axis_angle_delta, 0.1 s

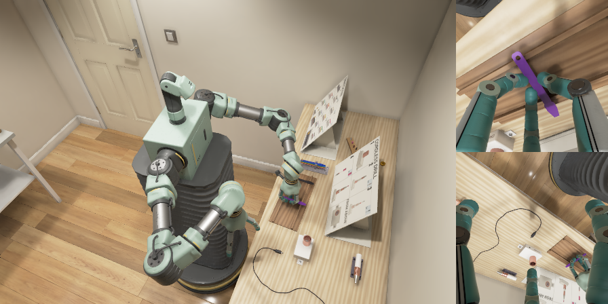R 343 -303 1066, 0 0 -100, 0 100 0, 142, tips 0 -82 147, 71 41 147, -71 41 147. L 492 48 837, 0 0 -100, 14 99 0, 13, tips 0 17 147, 11 -8 147, -12 -8 146. Base. Camera 560 -822 2101, -26 63 -73, 95 30 -8

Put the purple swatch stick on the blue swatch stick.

right position: 0.0 0.0 0.0; rotation: -0.77 -0.63 -0.02 0.1
left position: 0.7 2.9 3.6; rotation: -0.20 0.98 0.03 0.1; gripper: 0.0; thumb: 0.0 -0.5 -0.2; index: -0.2 0.3 -0.1; middle: 0.3 0.3 -0.2
base: 0.0 0.0 0.0
